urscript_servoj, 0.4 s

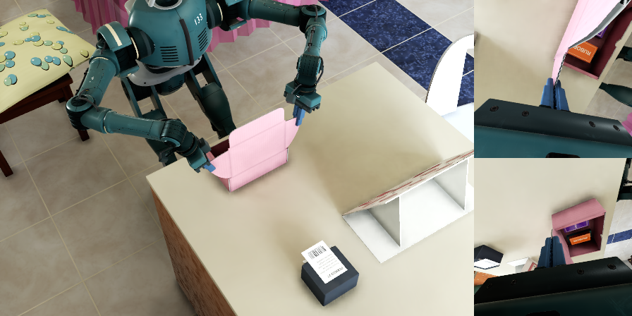R joints 100 42 -93 82 -68 74 -42, 554 -161 162, 10 41 -90, -98 19 -3, 2. L joints 94 35 -80 78 97 -91 -36, 556 160 169, 7 -21 -98, -98 -18 -3, 2. Torso joints 262. Base. Camera 1536 -602 1536, -55 30 -78, 53 85 -5
servoj([1.7385, 0.7362, -1.6291, 1.4253, -1.1885, 1.2914, -0.7291]) # right
rq_move(250) # right
servoj([1.6350, 0.6060, -1.3976, 1.3564, 1.6852, -1.5935, -0.6224]) # left
rq_move(250) # left
set_torso([0.262])
set_base([0.000, 0.000, 0.0000])

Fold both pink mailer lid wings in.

servoj([1.8378, 0.8503, -1.7552, 1.8082, -1.4809, 1.0636, 0.0357]) # right
rq_move(255) # right
servoj([1.6381, 0.6935, -1.4247, 1.6435, 1.5617, -1.4999, 0.0353]) # left
rq_move(255) # left
set_torso([0.265])
